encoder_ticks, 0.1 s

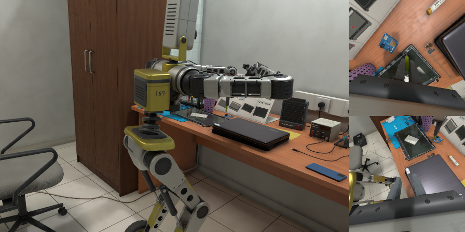R joints 98 54 -90 119 -60 54 -32, 379 -54 997, 0 71 -71, 100 0 0, 30. L joints 85 28 -85 54 -96 91 163, 588 242 862, -1 2 -100, -67 -74 -1, 10. Torso joints 344. Base. Camera -632 -1185 1320, 48 83 -29, 87 -49 4
3163,2666,1025,3397,1362,2660,1680,30,3012,2364,1084,2658,950,3078,3907,10,344,0,0,2048

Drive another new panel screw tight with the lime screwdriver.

3163,2666,1025,3397,1362,2660,1680,30,3011,2364,1084,2657,950,3077,3907,0,344,0,0,2048
